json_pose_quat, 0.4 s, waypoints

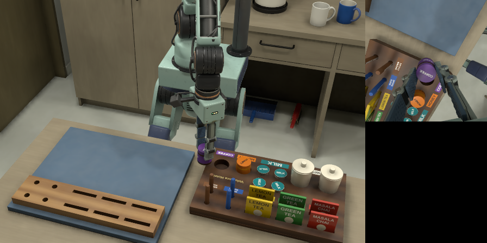R 404 139 104, 0 0 -100, -77 -64 0, 41. Base. Camera 1372 365 965, -76 -23 -61, -29 96 0
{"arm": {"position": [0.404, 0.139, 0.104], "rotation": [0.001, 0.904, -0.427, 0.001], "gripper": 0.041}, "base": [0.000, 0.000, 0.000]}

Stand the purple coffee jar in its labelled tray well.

{"arm": {"position": [0.383, 0.183, 0.090], "rotation": [-0.003, 0.906, -0.422, 0.001], "gripper": 0.036}, "base": [-0.001, 0.000, 0.000]}
